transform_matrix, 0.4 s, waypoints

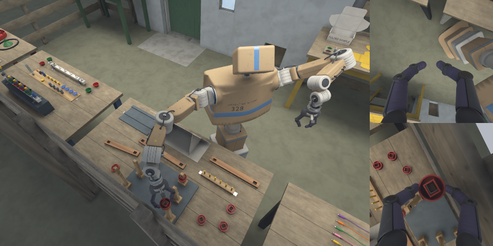R 478 -615 1144, 42 7 -91, 15 -99 -1, 50, tips 0 -32 146, 0 34 146. L 308 261 1203, 2 4 -100, -53 -85 -5, 20, tips 0 19 146, 0 -18 147. Base. Camera 828 -575 2200, -60 15 -79, 28 96 -4
right matrix: 0.898 0.146 0.416 0.478 0.130 -0.989 0.068 -0.615 0.421 -0.007 -0.907 1.144; gripper: 0.050; thumb: 0.000 -0.032 0.146; index: 0.000 0.034 0.146
left matrix: 0.850 -0.526 0.023 0.308 -0.527 -0.849 0.041 0.261 -0.003 -0.047 -0.999 1.203; gripper: 0.020; thumb: 0.000 0.019 0.146; index: 0.000 -0.018 0.147
base: 0.000 0.000 0.000

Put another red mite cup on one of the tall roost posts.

right matrix: 0.897 0.146 0.416 0.478 0.130 -0.989 0.068 -0.615 0.422 -0.007 -0.907 1.133; gripper: 0.035; thumb: 0.000 -0.021 0.144; index: 0.000 0.016 0.143
left matrix: 0.850 -0.526 0.023 0.308 -0.527 -0.849 0.041 0.261 -0.002 -0.047 -0.999 1.203; gripper: 0.021; index: 0.000 -0.019 0.147
